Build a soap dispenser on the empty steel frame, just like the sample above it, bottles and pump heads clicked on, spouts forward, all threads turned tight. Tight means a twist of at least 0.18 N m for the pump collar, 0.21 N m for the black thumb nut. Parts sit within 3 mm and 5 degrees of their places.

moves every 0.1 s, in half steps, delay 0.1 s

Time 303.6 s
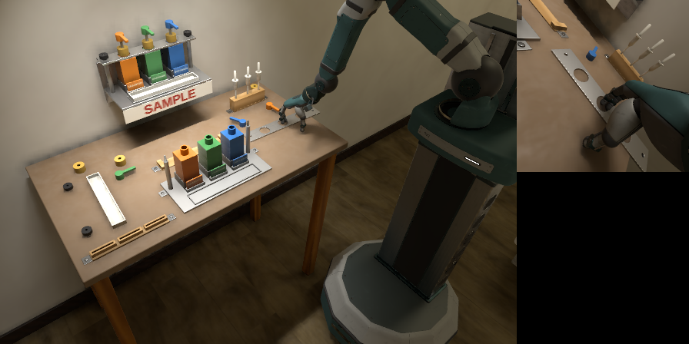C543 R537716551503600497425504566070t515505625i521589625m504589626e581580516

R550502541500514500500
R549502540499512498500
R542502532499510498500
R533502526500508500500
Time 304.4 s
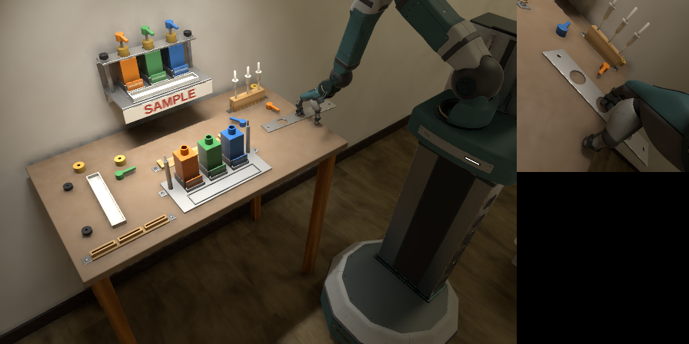C543 R552716563503600497435504576069t515505625i521589625m504589626e589579524

hold
hold
R499488503t500498500i500502500m500503500
R499478506500502500500
R505480526501504502500
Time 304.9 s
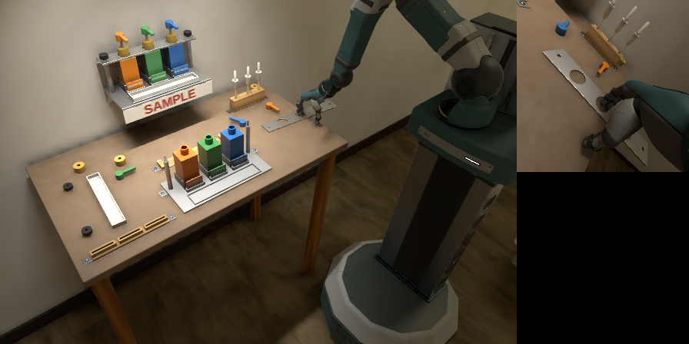C543 R552716563503600497435504576070t515504625i521589625m504590626e590578524

R510492546504508502500
R512500552504508502500m500499500
R511500547504508502500
R510498534
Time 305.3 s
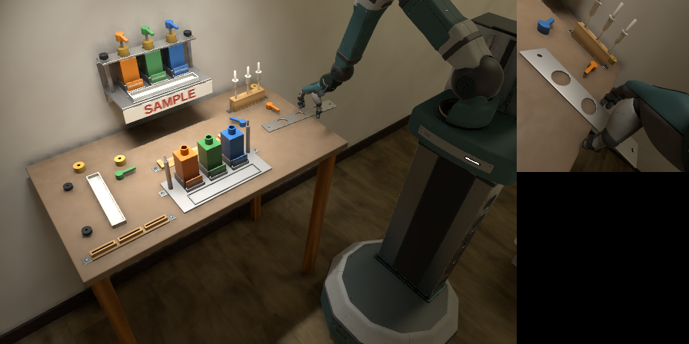C543 R553713571501600499438502579073t515503625i521591625m504592625e593578526

R507498519501504502500
R505500511
hold
hold
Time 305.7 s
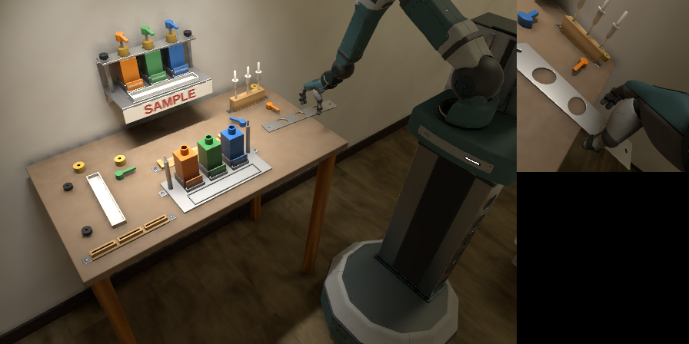C543 R555713576500600500441500581073t515503625i521591625m504591625e594579528

hold
hold
R501500502
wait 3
R499514498
R497528499
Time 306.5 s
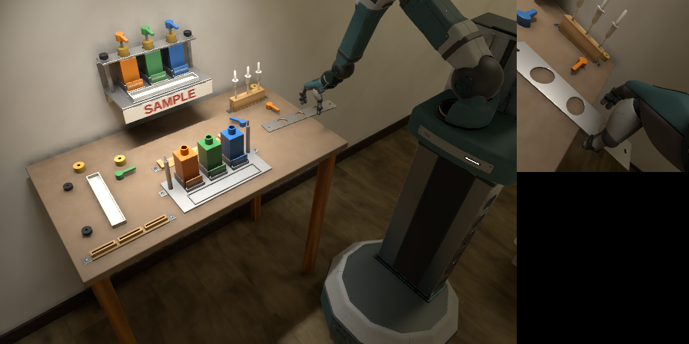C543 R555713576500600500441500581073t515503625i521591625m504591625e594579528

R498528501
R500518500
R500508500
R500502500
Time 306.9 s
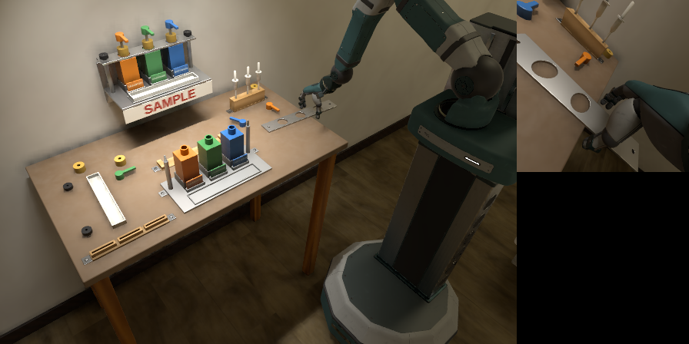C543 R555718576500600500441500581073t515503625i521591625m504591625e593583530

hold
hold
Rt500504500i500495500m500495500
hold
Rt500504500i500495500m500495500
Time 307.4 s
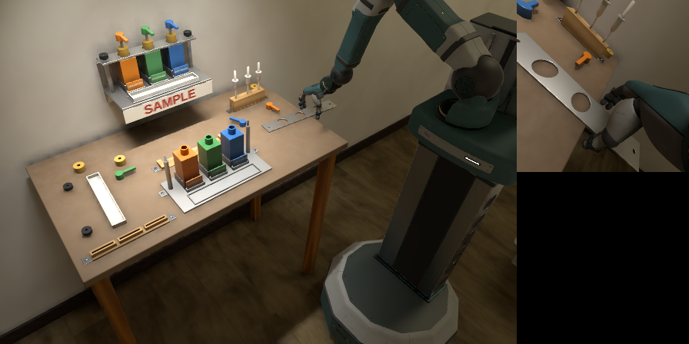C543 R555719576500600500441500581069t515504625i521588625m504588626e593584530

Rt500504500i500495500m500495500
Rt500504500i500495500m500495500
Rt500504500i500495500m500495500
Rt500504500i500495500m500495500
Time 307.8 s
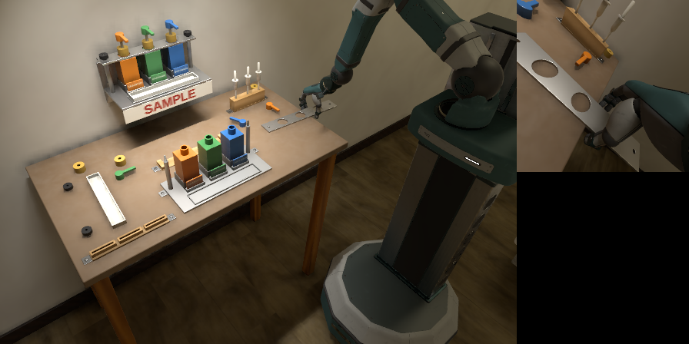C543 R555719576500600500441500581058t515509625i521582625m504582626e593584530

Rt500504500i500495500m500495500
Rt500504500i500495500m500495500
Rt500504500i500501500m500494500
Rt500499500i500501500m500498500
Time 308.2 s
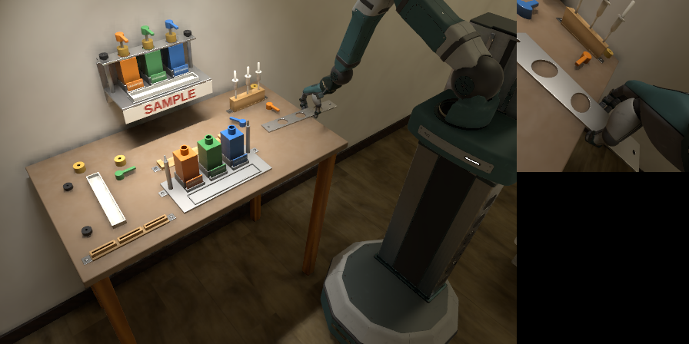C543 R555719576500600500441500581050t516512625i521578625m504576626e593584530

Rt500514499i500491499m500496499
Rt502529494i499481496m500491497
Rt503540488i499474493m500487495
hold
Rt503540488i500474493m500485496
Rt503539488
hold
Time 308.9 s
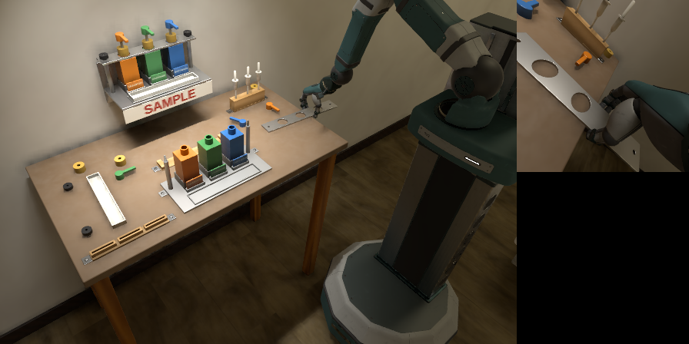C543 R555719576500600500441500581045t516515625i521576625m504576625e593584530

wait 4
R500490500
R499482498
R491476494500496500500
R481476486500494500500
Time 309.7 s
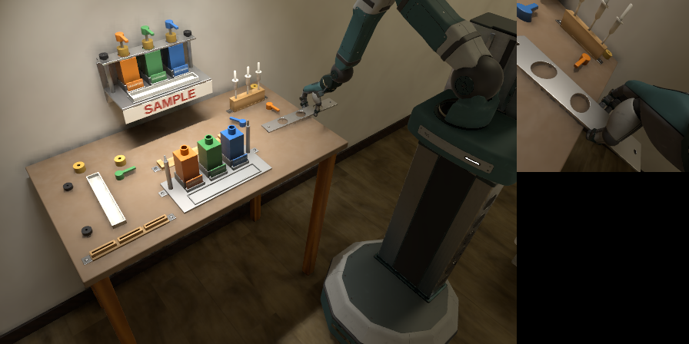C543 R554716576500600500441500580045t516515625i522576625m504575625e593582529

R475478480500494500500
R472482478500494500500
R476488482500494500500
R482492487500496500500
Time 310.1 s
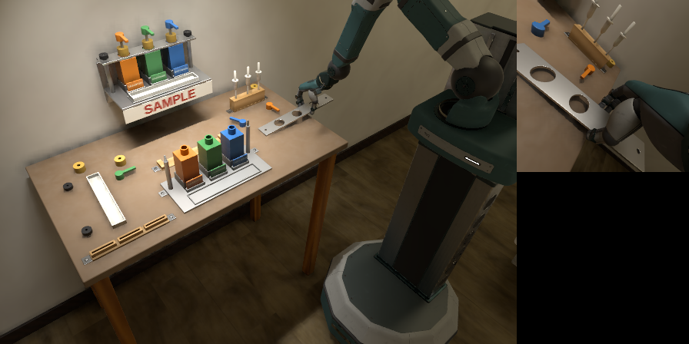C543 R549712572501600500437500577045t516515625i522576625m504575625e592579526

R489496490
hold
R496498498
hold
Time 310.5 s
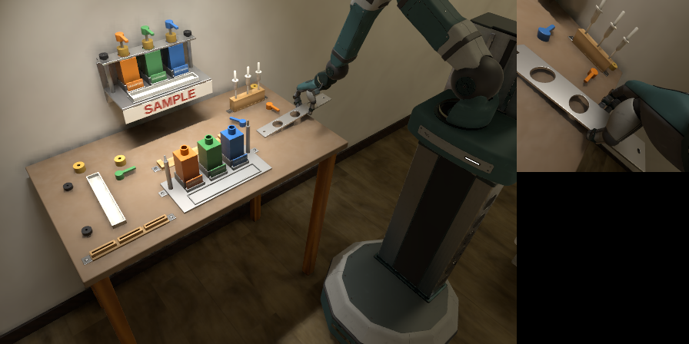C543 R548712571501600500436500577045t516515625i522576625m504575625e591578525

hold
R499498498
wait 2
R499498498509498506500
R497496499518498513500
R497496499521498515500
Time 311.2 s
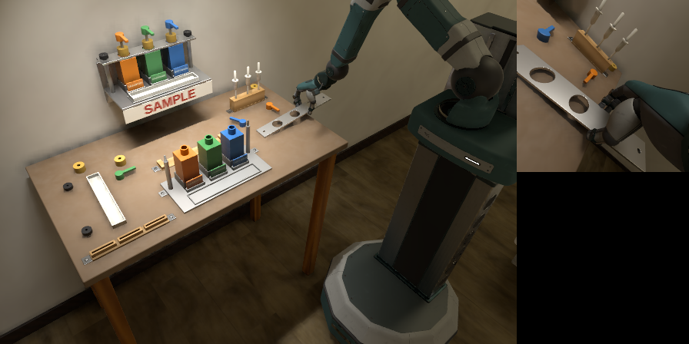C543 R548712571499600503435497576045t516515625i522576625m504575625e591578525

R497498499522498517500
R497500499521498515500
R498498501521498515500
R498498501521498515500
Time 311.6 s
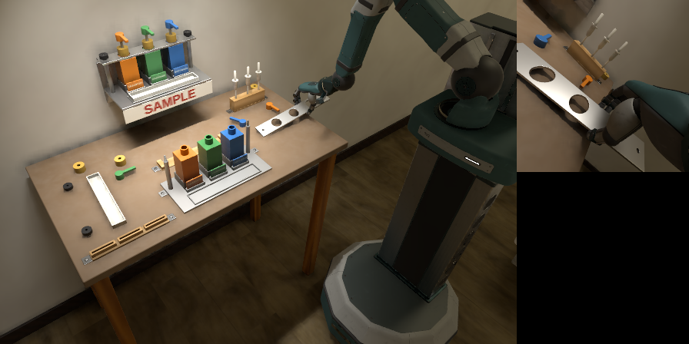C543 R547711572487597518435478573045t515515625i522576625m504575625e590581526

R498500501521498515500
R498500501521498515500
R498500501520498513500
R498500501515498509500
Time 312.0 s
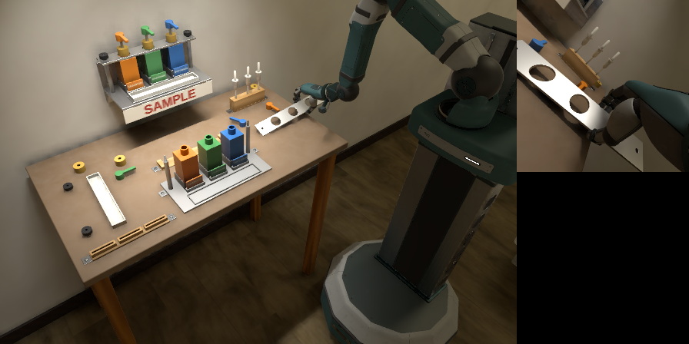C543 R546711573477591534438460567045t515515625i522576625m504575625e588587528

R498498501510500508500
R500498500505500504500
R500500500
R500500500501500502500
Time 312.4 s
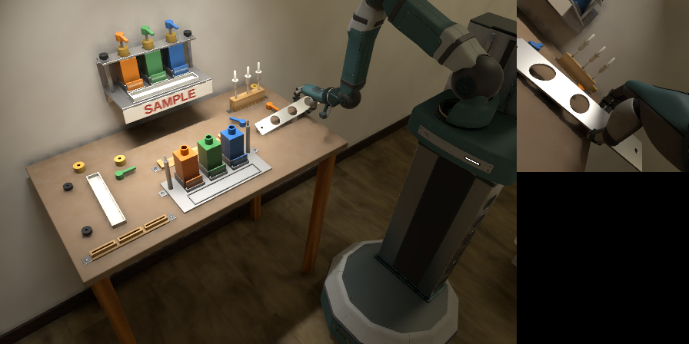C543 R545710573472587541439451563045t515515625i522576625m504575625e587591529

hold
hold
hold
hold
B504500500
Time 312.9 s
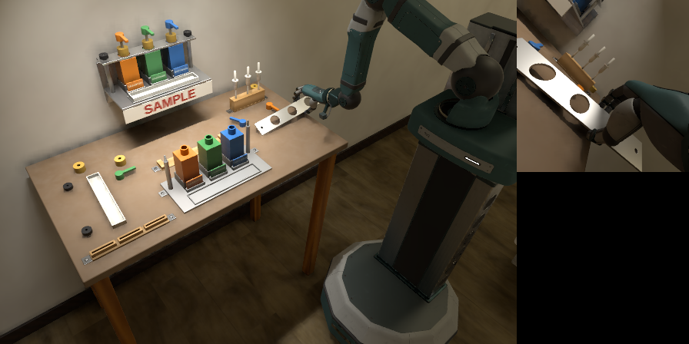C543 R545711574471586541440450562045t515515625i522576625m504575625e586591529

B515500499
B530500498
B543500498
B552500498
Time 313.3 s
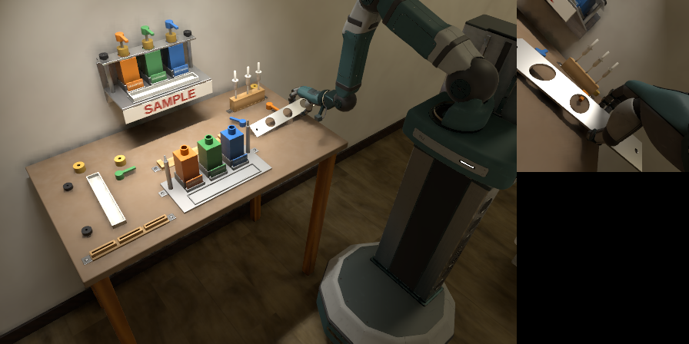C543 R539711569471586541440450563045t515515625i522576625m504575625e582591526

B555500497
B552500497
B543500497
B530500498
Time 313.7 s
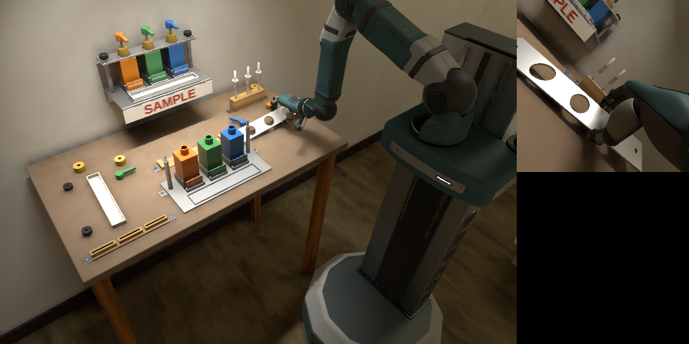C543 R521711555472586542440450563045t515515625i522576625m504575625e564591512

B515500499
hold
hold
hold
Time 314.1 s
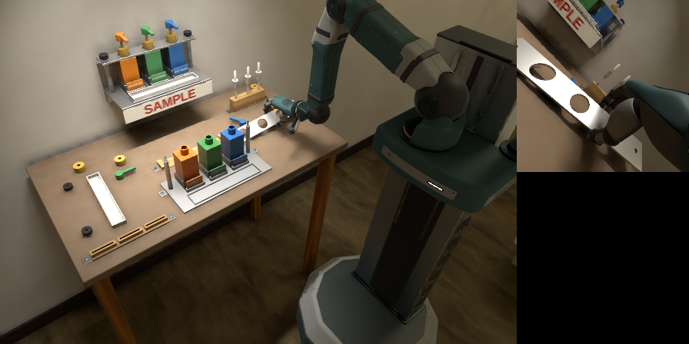C543 R517711553472586542441450563045t515515625i522576625m504575625e558591508

hold
hold
hold
R492500503494500499500
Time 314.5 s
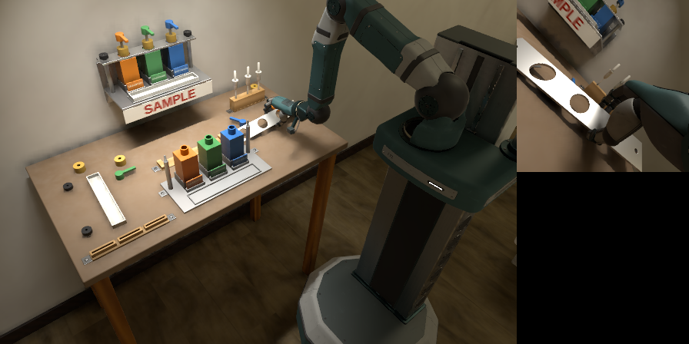C543 R517711552472586542441450563045t515515625i522576625m504575625e558591508

R482500505490500495500
R484498505485500491500t505540487i498474493m501485495
R493496507481502489500
R497498507480502487500
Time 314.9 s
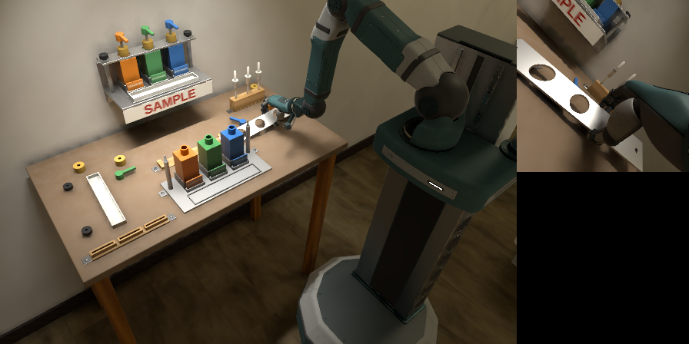C543 R515711553476591534438459567045t515515625i521576625m504575625e558589507

R496500505479502485500
R494502506477502486500
R496502505480502487500
R497504507480502487500
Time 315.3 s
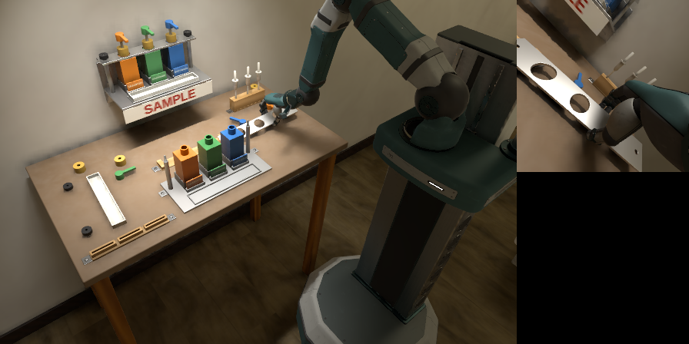C543 R514712554486597519436477574045t516515625i521576625m504575625e559584505

R497506507479502485500
R496508505479502485500
R498510504482502487500
R499512503489500490500
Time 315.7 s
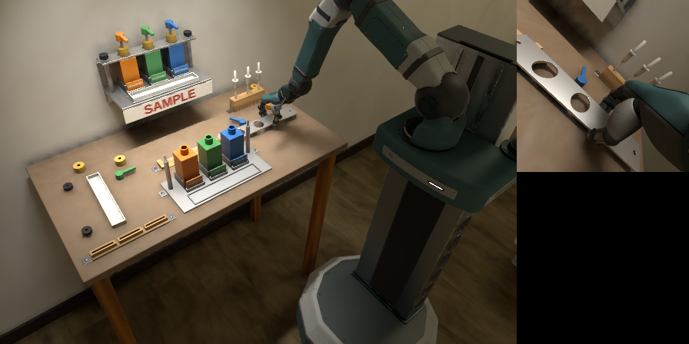C543 R514714554497600504436495577045t516515625i520576625m504575625e560583504

R499512503494500494500
R501508502
R501504502
hold
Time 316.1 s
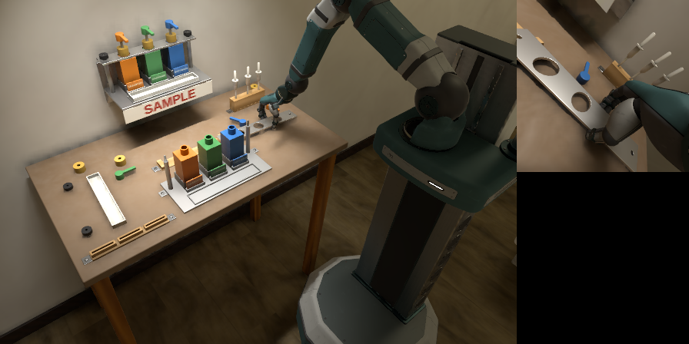C543 R514716555501600500436501577045t517515625i520576625m504575625e559584505

Rt502540487m501485496
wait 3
R502502499t501521496i500486498m500492498
Rt501500500i500499500m500499500
Rt500498500i500502500m500502500
